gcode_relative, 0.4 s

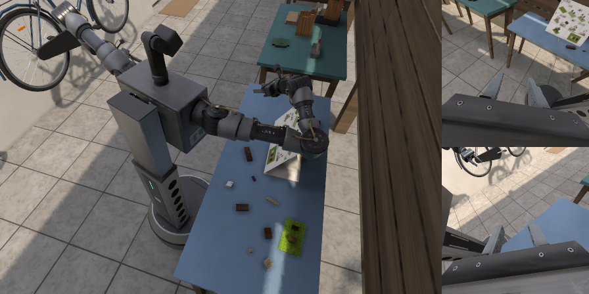R 419 -265 393, 17 81 -56, 98 -20 0, 49. L 316 529 281, 54 -63 -56, -76 -64 -1, 50. Base. Camera -488 -688 1170, 50 36 -79, 59 -81 0

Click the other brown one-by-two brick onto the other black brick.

T2 G91 G1 X-0.3 Y-0.4 Z0.7
M100 (base) 91.9 0.0 0.0
